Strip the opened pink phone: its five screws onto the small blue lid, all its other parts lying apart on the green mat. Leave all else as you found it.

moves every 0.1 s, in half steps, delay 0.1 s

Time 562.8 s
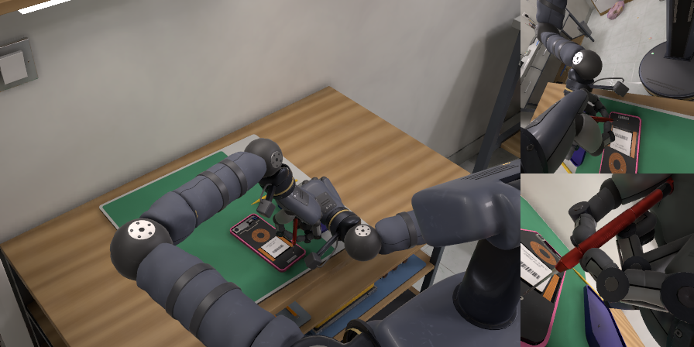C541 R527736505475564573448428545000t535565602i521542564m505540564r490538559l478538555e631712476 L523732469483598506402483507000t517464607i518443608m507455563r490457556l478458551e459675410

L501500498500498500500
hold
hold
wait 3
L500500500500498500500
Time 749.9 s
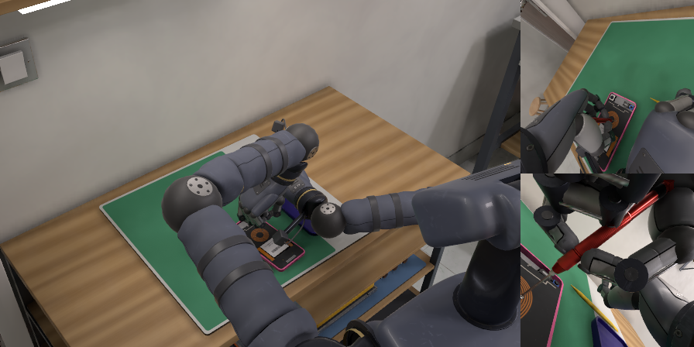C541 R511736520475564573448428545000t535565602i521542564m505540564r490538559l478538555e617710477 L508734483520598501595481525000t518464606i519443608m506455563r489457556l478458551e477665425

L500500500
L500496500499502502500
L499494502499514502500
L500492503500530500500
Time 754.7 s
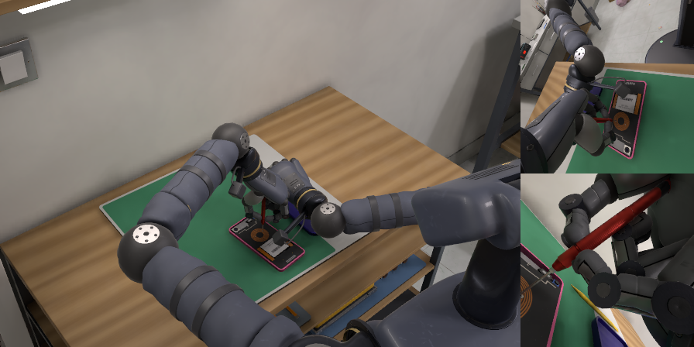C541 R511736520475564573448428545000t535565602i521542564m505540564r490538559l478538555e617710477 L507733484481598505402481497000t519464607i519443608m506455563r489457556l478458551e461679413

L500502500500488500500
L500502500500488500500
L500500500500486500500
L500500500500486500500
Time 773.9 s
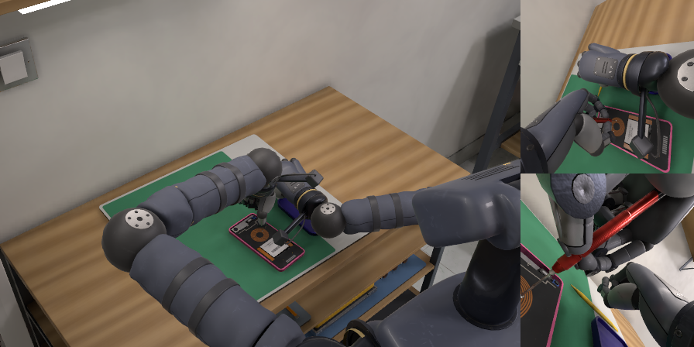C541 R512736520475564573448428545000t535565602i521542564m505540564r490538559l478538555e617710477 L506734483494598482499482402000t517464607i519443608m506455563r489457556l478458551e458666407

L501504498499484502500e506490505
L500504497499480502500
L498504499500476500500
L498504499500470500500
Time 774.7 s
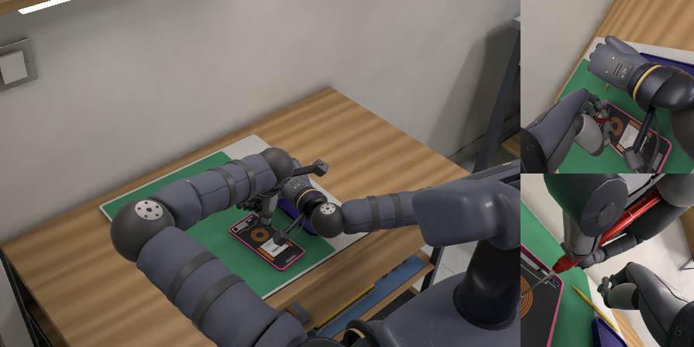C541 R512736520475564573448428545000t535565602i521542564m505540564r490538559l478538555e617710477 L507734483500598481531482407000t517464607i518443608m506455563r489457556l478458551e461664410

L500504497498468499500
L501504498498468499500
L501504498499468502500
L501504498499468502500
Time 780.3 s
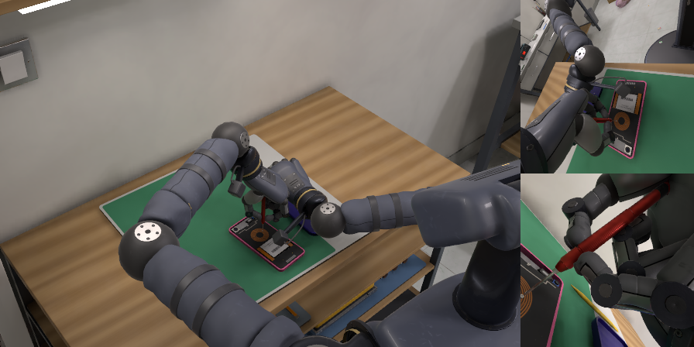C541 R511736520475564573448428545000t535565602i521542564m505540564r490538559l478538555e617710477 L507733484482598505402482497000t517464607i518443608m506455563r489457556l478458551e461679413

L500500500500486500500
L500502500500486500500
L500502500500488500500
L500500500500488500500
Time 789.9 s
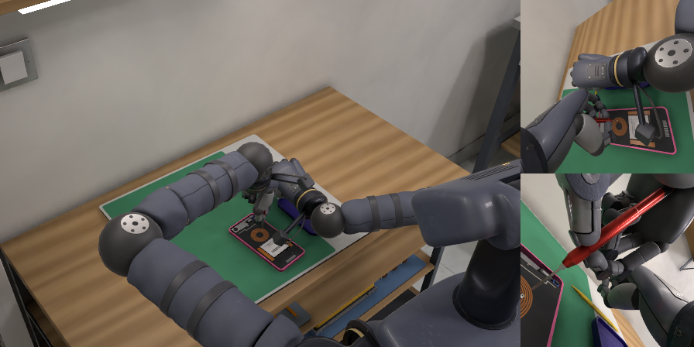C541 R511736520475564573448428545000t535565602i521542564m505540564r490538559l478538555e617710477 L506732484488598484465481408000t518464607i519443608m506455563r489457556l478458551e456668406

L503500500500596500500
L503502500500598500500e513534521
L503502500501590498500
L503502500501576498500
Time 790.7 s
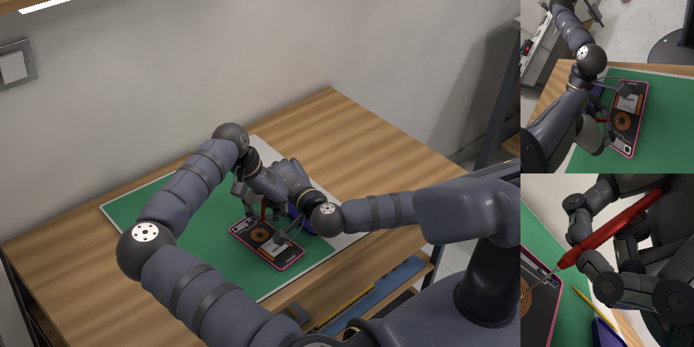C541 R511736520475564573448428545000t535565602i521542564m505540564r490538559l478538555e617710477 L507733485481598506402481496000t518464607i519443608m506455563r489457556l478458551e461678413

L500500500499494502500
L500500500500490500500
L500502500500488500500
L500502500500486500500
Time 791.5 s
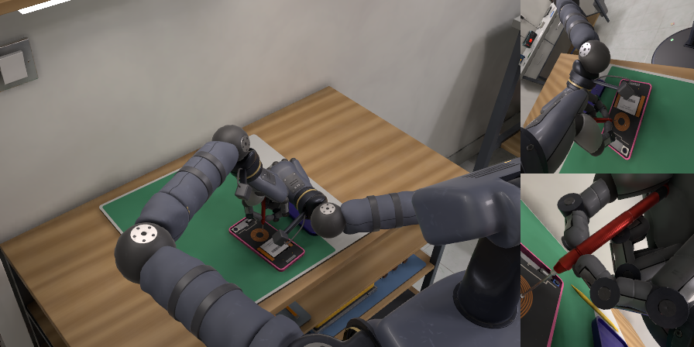C541 R511736520475564573448428545000t535565602i521542564m505540564r490538559l478538555e617710477 L507733485481598503403481485000t518464607i519443608m506455563r489457556l478458551e460678412

hold
hold
hold
hold
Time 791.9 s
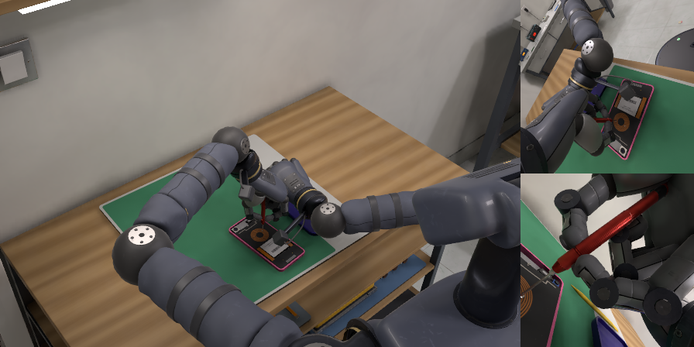C541 R511736520475564573448428545000t535565602i521542564m505540564r490538559l478538555e617710477 L507733484480598502404481480000t518464607i519443608m506455563r489457556l478458551e459678411

hold
L499500502500498500500
L499500502500496500500
L499502502500496500500
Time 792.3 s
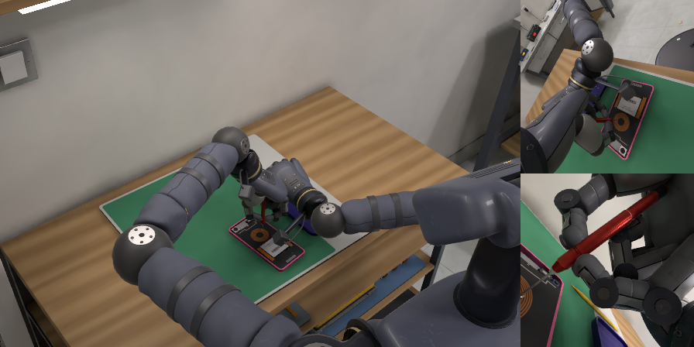C541 R511736520475564573448428545000t535565602i521542564m505540564r490538559l478538555e617710477 L507733484481598502404481480000t518464607i519443608m506455563r489457556l478458551e459678411

L500502503502496501500
hold
L500500500
Le500494500
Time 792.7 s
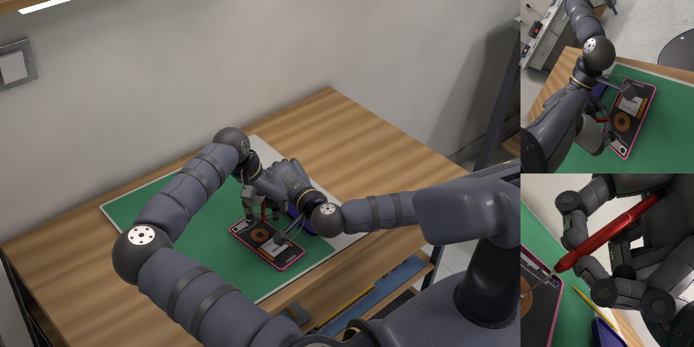C541 R511736520475564573448428545000t535565602i521542564m505540564r490538559l478538555e617710477 L507733485480598502405481477000t518464607i519443608m506455563r489457556l478458551e459678411

hold
hold
hold
hold
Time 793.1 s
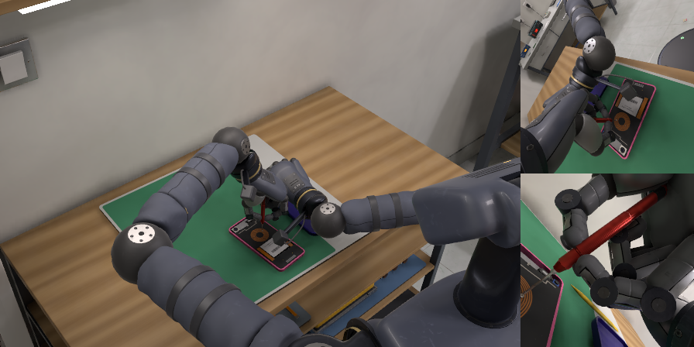C541 R511736520475564573448428545000t535565602i521542564m505540564r490538559l478538555e617710476 L507733485480598502405481477000t518464607i519443608m506455563r489457556l478458551e459677411

L500502500500498500500
L501502498500496500500
hold
L501500498498498499500
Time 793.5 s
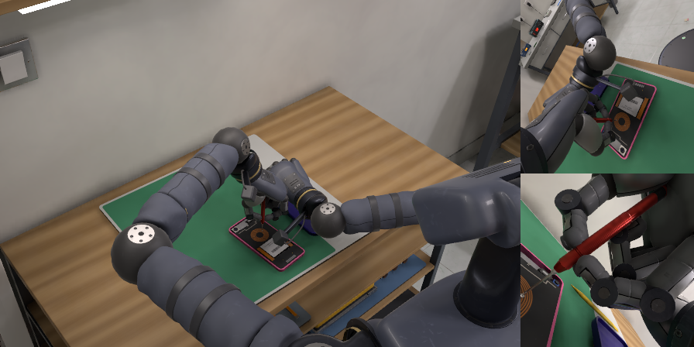C541 R511736520475564573448428545000t535565602i521542564m505540564r490538559l478538555e617710476 L507733485480598502405481476000t518464607i519443608m506455563r489457556l478458551e459677410

hold
L500502500500498500500
hold
hold
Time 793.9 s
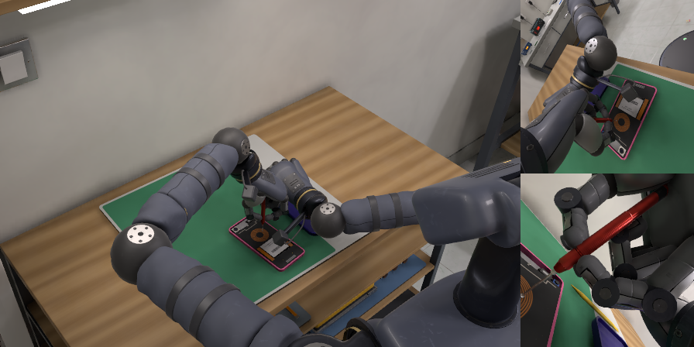C541 R511736520475564573448428545000t535565602i521542564m505540564r490538559l478538555e617710476 L507733485480598501405481474000t518464607i519443608m506455563r489457556l478458551e459677410

hold
hold
hold
L500502500500496500500
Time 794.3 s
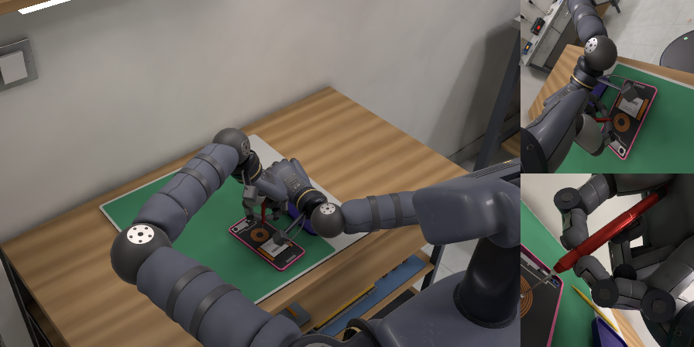C541 R511736520475564573448428545000t535565602i521542564m505540564r490538559l478538555e617710476 L507733485480598501405481474000t518464607i519443608m506455563r489457556l478458551e459677410

L500502500500492500500
L498502499500486500500
L498504499500480500500
L497504500500476500500
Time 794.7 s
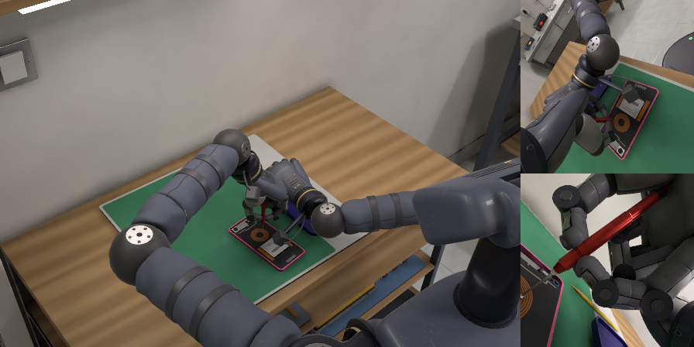C541 R511736520475564573448428545000t535565602i521542564m505540564r490538559l478538555e617710476 L507733484480598500407481469000t518464607i519443608m506455563r489457556l478458551e458677410

L497504500500472500500
L497504500500470500500e493484489
L497504500500470500500
L497504500500470500500
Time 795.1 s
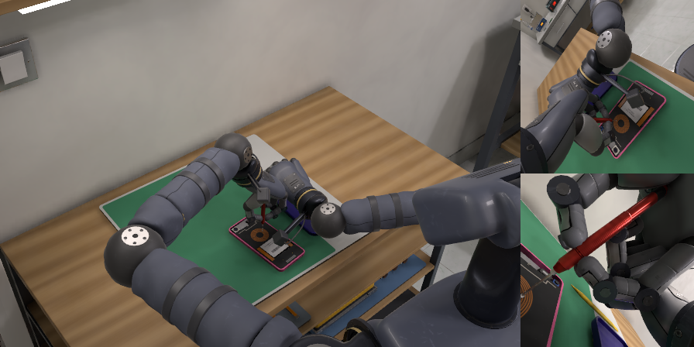C541 R511736520475564573448428545000t535565602i521542564m505540564r490538559l478538555e617710477 L506734484481598496415481451000t518464607i519443608m506455563r489457556l478458551e457675408

L498504499500470500500
L498504499500470500500
L497504500500468500500
L497504500500468500500
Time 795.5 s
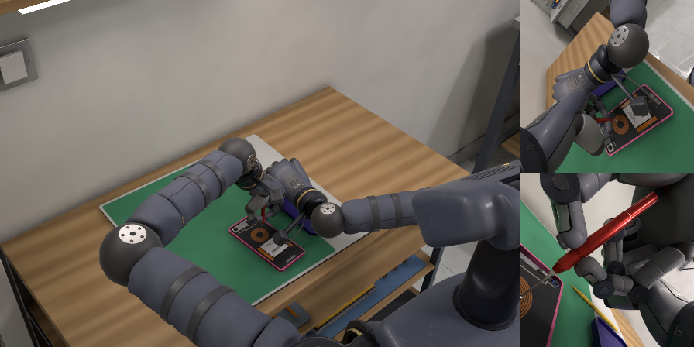C541 R511736520475564573448428545000t535565602i521542564m505540564r490538559l478538555e617710477 L506733484482598492428481433000t518464607i519443608m506455563r489457556l478458551e456672406

L498504499500470500500
L498504499500470500500
L498504499499470502500
L498504499499470502500e503480500
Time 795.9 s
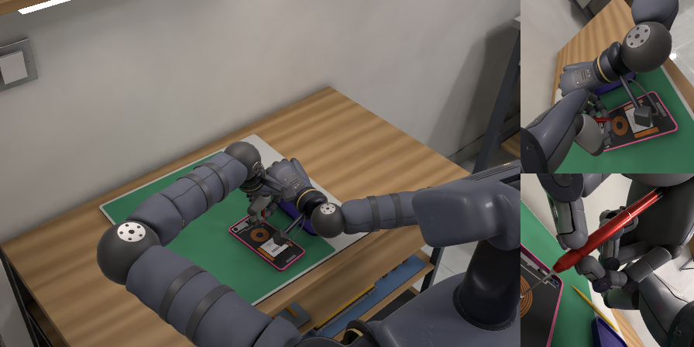C541 R512736520475564573448428545000t535565602i521542564m505540564r490538559l478538555e617710477 L506733484485598488445482418000t518464607i519443608m506455563r489457556l478458551e455670405

L498504499500470500500
L498504499500470500500
L498504499500470500500
L498504499499470502500
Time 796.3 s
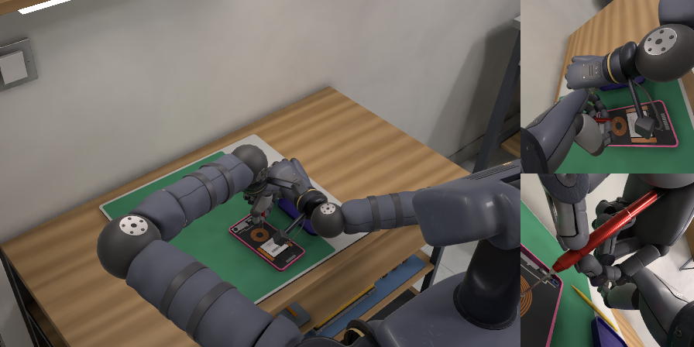C541 R512736520475564573448428545000t535565602i521542564m505540564r490538559l478538555e617710477 L506733484488598485465482408000t518464607i519443608m506455563r489457556l478458551e456667405

L498504499499470502500
L498504499500470500500
L498504499500472500500
L498504499500476500500
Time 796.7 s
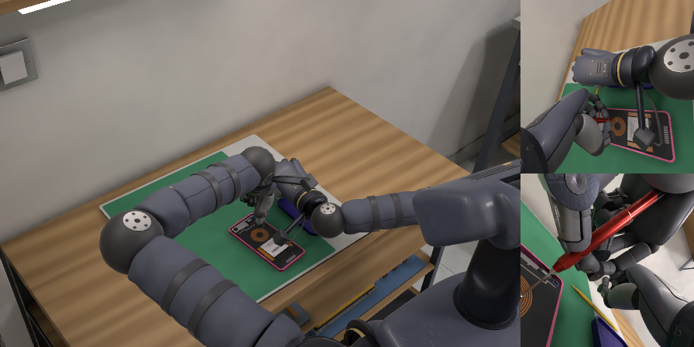C541 R512736520475564573448428545000t535565602i521542564m505540564r490538559l478538555e617710477 L506733484492598483486481403000t518464607i519443608m506455563r489457556l478458551e457666406

L500504500499484502500
L500504500499492502500
hold
hold
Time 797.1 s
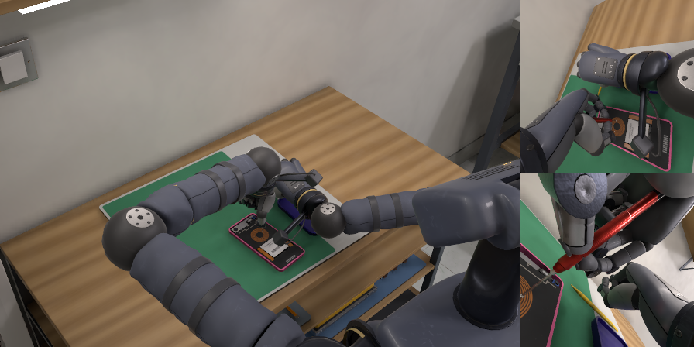C541 R512736520475564573448428545000t535565602i521542564m505540564r490538559l478538555e617710477 L506733483493598481498481402000t518464607i519443608m506455563r489457556l478458551e458665407

hold
L498504499500494500500
L498504499500490500500
L500504500500484500500e506492505
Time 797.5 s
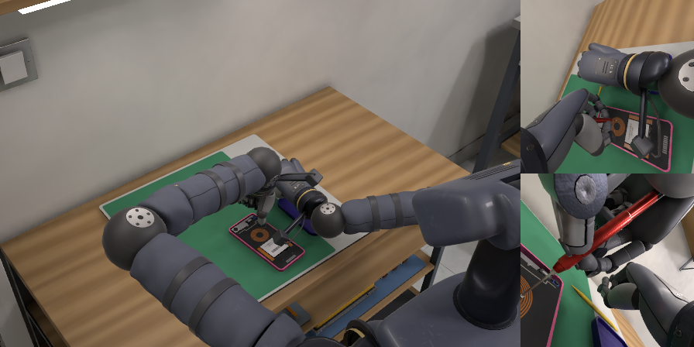C541 R512736520475564573448428545000t535565602i521542564m505540564r490538559l478538555e617710477 L506733483494598481500481402000t518464607i519443608m506455563r489457556l478458551e458665407

L500504500500480500500
L498504499500474500500
L498504499500470500500
L500504500499468502500
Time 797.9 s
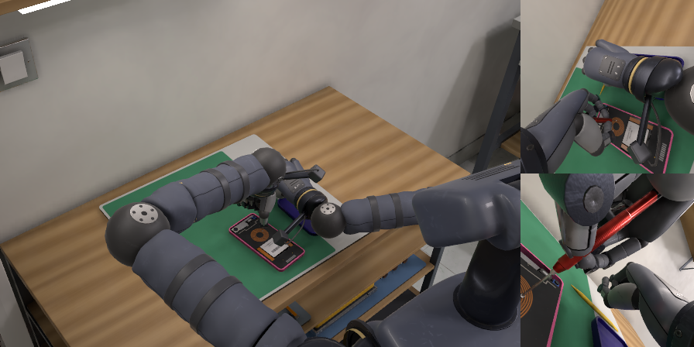C541 R512736520475564573448428545000t535565602i521542564m505540564r490538559l478538555e617710477 L506734483497598481514482403000t518464607i519443608m506455563r489457556l478458551e459664408

L501504498499468502500
L500504497500468500500
L498504499500468500500e514494514
L500504500498468499500
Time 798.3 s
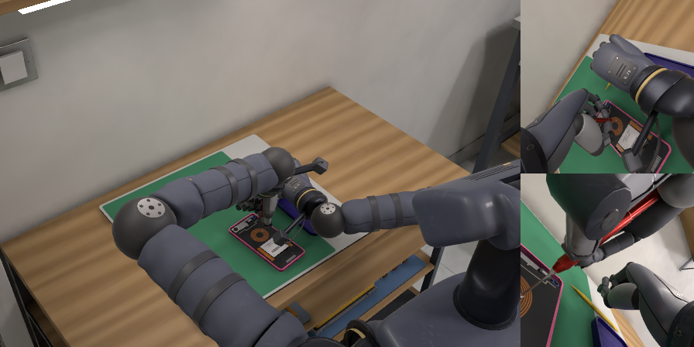C541 R512736520475564573448428545000t535565602i521542564m505540564r490538559l478538555e617710477 L506733483501598481537482409000t518464607i519443608m506455563r489457556l478458551e461663411

L501504498498468499500
L501504498499468502500
L501504498499468502500
L501504498500468500500
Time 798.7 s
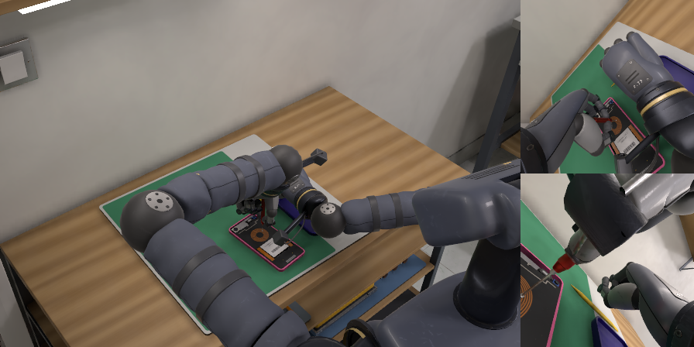C541 R511736520475564573448428545000t535565602i521542564m505540564r490538559l478538555e617710477 L507733483506598481557481420000t518464607i519443608m506455563r489457556l478458551e464662414

L501504498500468500500e515496513
L500504500500468500500
L500504500498468499500
L501504498498468499500
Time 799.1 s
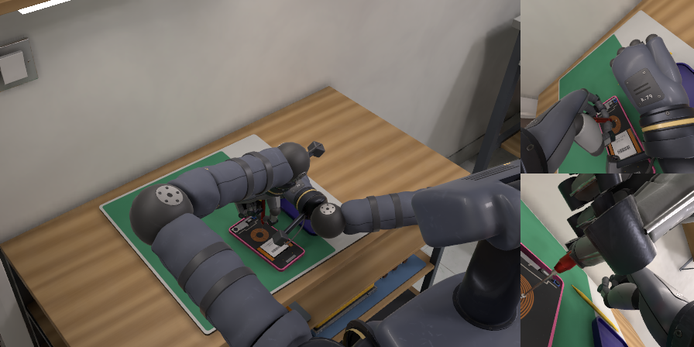C541 R511736520475564573448428545000t535565602i521542564m505540564r490538559l478538555e617710477 L507733483510598484575482436000t518464607i519443608m506455563r489457556l478458551e467662416

L501504498500468500500
L501504498499468502500
L501504498499468502500
L500504500500468500500e515500513
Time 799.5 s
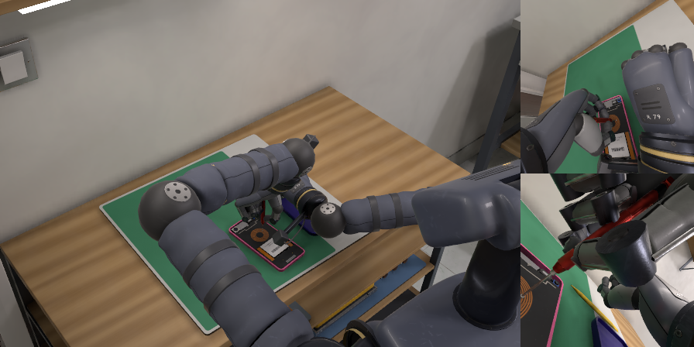C541 R511736520475564573448428545000t535565602i521542564m505540564r490538559l478538555e617710477 L507733483514598486588481455000t518464607i519443608m506455563r489457556l478458551e470662419

L501504498498468499500
L501504498498468499500
L501504498500468500500
L501504498500468500500
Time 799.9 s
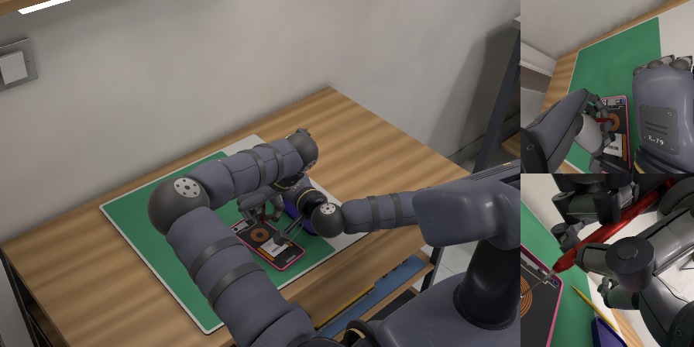C541 R512736520475564573448428545000t535565602i521542564m505540564r490538559l478538555e617710477 L507733483517598490596481477000t518464607i519443608m506455563r489457556l478458551e473663421

L500504500500468500500
L500504500500468500500
L501504498498468499500
L501504498498468499500e514504511
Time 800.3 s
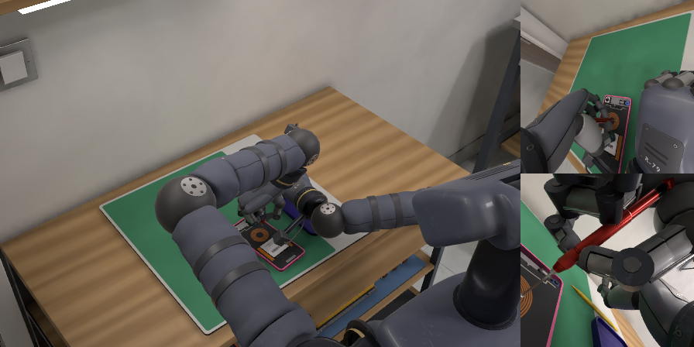C541 R512736520475564573448428545000t535565602i521542564m505540564r490538559l478538555e617710477 L507733483519598495598481500000t518464607i519443608m506455563r489457556l478458551e475664423

L500504500500470500500
L500504500500476500500
L500504500500482500500
L500504500
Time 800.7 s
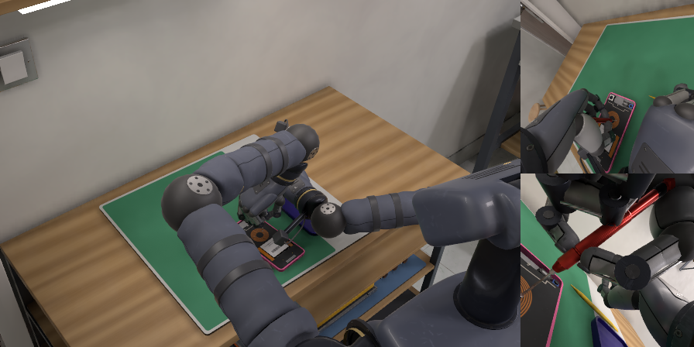C541 R512736520475564573448428545000t535565602i521542564m505540564r490538559l478538555e617710477 L508733483520598499595481523000t518464607i519443608m506455563r489457556l478458551e478665425

hold
hold
hold
L500500500
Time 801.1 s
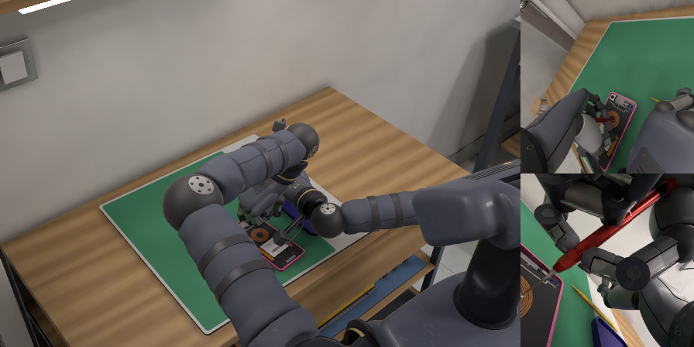C541 R512736520475564573448428545000t535565602i521542564m505540564r490538559l478538555e617710477 L508733483520598500595481525000t518464607i519443608m506455563r489457556l478458551e478665425

L500496500
L499494502497514500500
L499492502497530500500t501494497i500504498
L497494500498552499500
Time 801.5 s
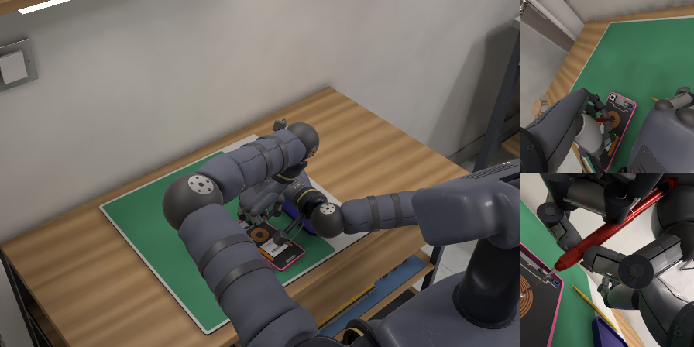C541 R511736520475564573448428545000t535565602i521542564m505540564r490538559l478538555e617710477 L508733483520598498596481521000t518464607i519443608m506455563r489457556l478458551e478665425

L497496500500572500500e475480477
L499496502500586500500
L499498502500592500500t501493496
L500498503500596500500t501492496i501505497e457494461
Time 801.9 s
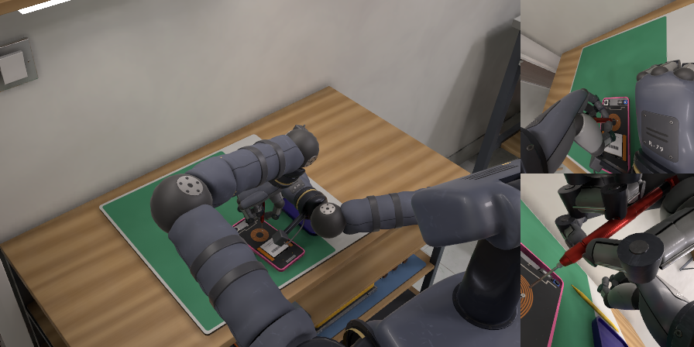C541 R511736520475564573448428545000t535565602i521542564m505540564r490538559l478538555e617710477 L507732483516598488594481472000t518464607i518443608m506455563r489457556l478458551e473662421

L500500503500598500500
L500500503500598500500
L500500500501598498500t500492496i501506497e459510461
L500500500501598498500
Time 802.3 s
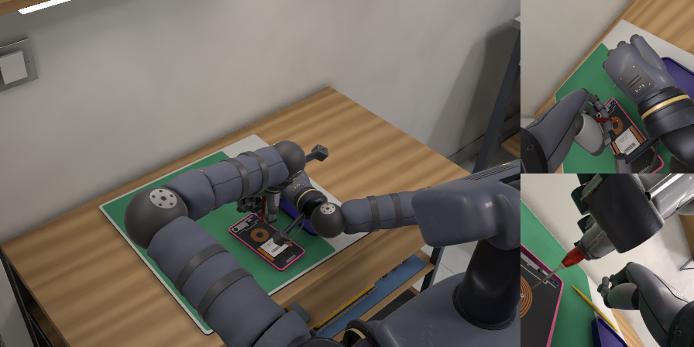C541 R511736520475564573448428545000t535565602i521542564m505540564r490538559l478538555e617710477 L506732483504598480551481416000t519464607i518443608m506455563r489457556l478458551e464662413

L502500501500598500500
L502500501500596500500e475520474
L502500501500596500500
L502500501500594500500
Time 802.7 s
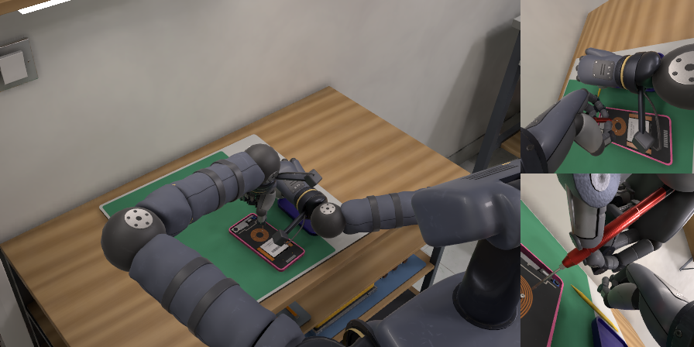C541 R511736520475564573448428545000t535565602i521542564m505540564r490538559l478538555e617710477 L506732484489598483482481404000t518464607i518443608m506455563r489457556l478458551e457665406

L502500501500594500500
L502500501500596500500e504532511
L503502500500598500500
L503502500501590498500
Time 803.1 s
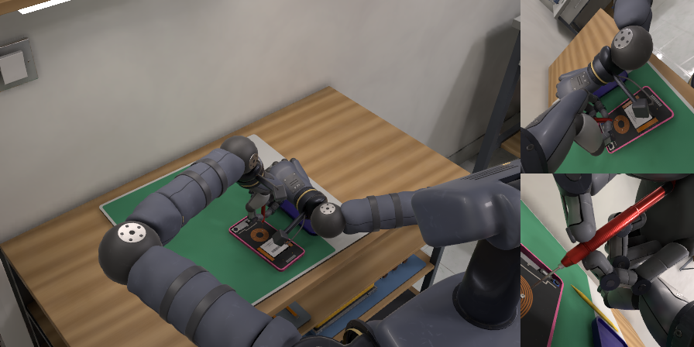C541 R511736520475564573448428545000t535565602i521542564m505540564r490538559l478538555e617710477 L506732484481598493423481439000t518464607i518443608m506455563r489457556l478458551e456672407

L501502498501576498500
L501502498500558500500e517510520
L501502498499540502500t500494497i501504498
L500502500500520503500
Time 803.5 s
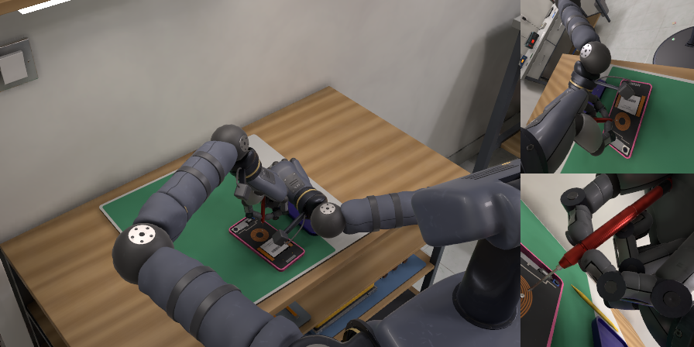C541 R511736520475564573448428545000t535565602i521542564m505540564r490538559l478538555e617710477 L507733484481598505402482490000t518464607i518443608m506455563r489457556l478458551e460678412

L500502500500504500500
L500500500500494500500
L500500500500490500500
L500500500500488500500
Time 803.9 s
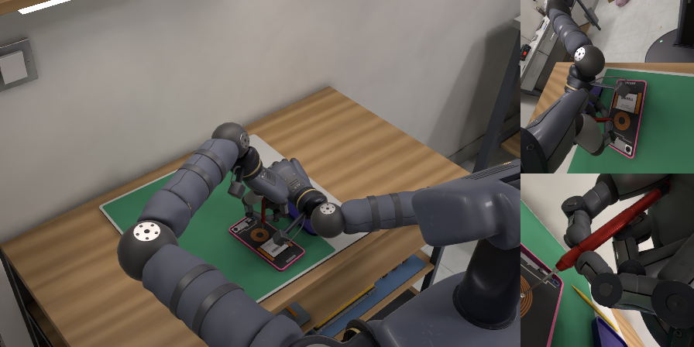C541 R511736520475564573448428545000t535565602i521542564m505540564r490538559l478538555e617710477 L507733485481598506402481497000t518464607i519443608m506455563r489457556l478458551e461678413

L500502500500486500500
L500502500500486500500
L498500499500488500500
L498500499500488500500
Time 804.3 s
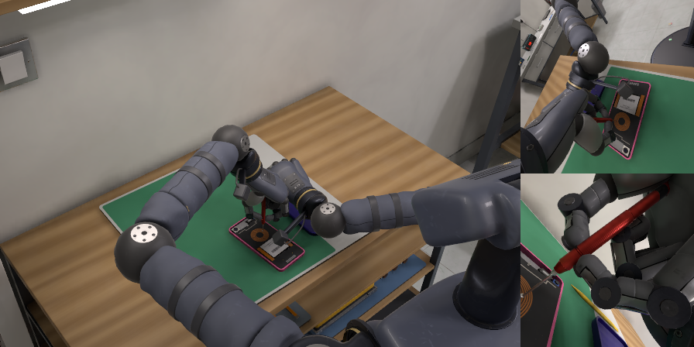C541 R511736520475564573448428545000t535565602i521542564m505540564r490538559l478538555e617710477 L507733485481598504403481488000t518464607i519443608m506455563r489457556l478458551e460678412

L500502500502488501500
hold
L500500500500498500500
hold
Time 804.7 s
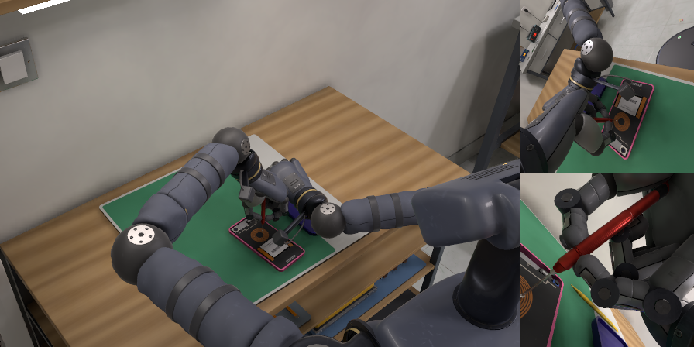C541 R511736520475564573448428545000t535565602i521542564m505540564r490538559l478538555e617710477 L507733484480598503404481480000t518464607i519443608m506455563r489457556l478458551e459678410

hold
hold
L500502500500496500500
L500502500500490500500
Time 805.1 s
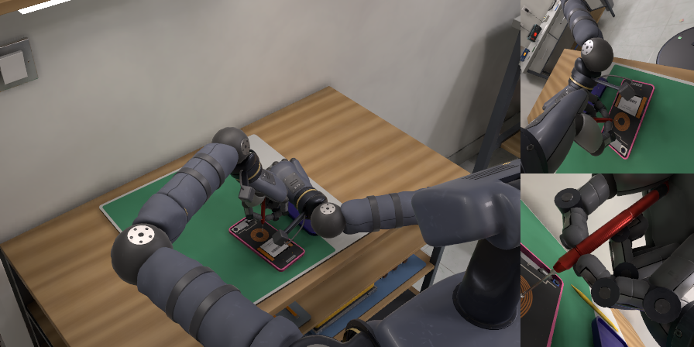C541 R511736520475564573448428545000t535565602i521542564m505540564r490538559l478538555e617710477 L507733485480598503404481480000t518464607i519443608m506455563r489457556l478458551e459678410

L498504499500484500500
L498504499500480500500e494492492
L497504500500476500500t499493497
L497504500500472500500t500493496i501505497
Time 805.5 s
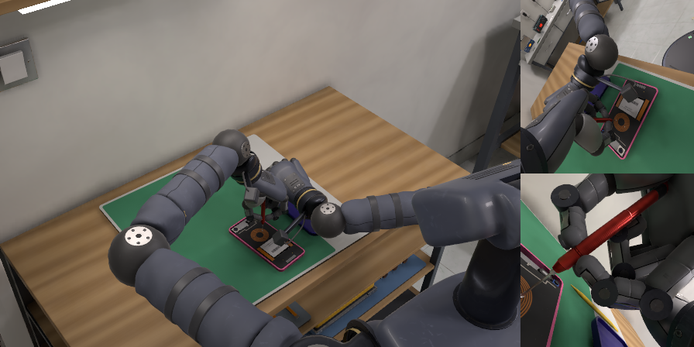C541 R512736520475564573448428545000t535565602i521542564m505540564r490538559l478538555e617710477 L507733484480598501407481469000t518464607i519443608m506455563r489457556l478458551e458677409

L497504500500468500500t500492496i501506497
L497504500500468500500
L498502499500468500500e497484495
L498504499500468500500
